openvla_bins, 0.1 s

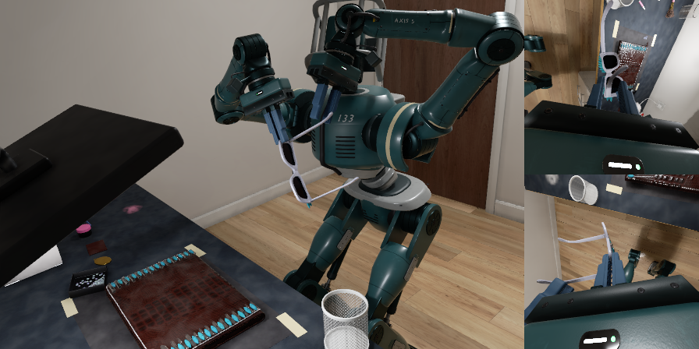R 42 -81 963, 33 94 1, -79 27 54, 4. L 128 -127 933, -29 96 4, -78 -21 -59, 26. Camera 1372, -11 -92 -37

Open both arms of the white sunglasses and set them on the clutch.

128 128 128 128 128 128 0 129 126 128 128 128 128 59
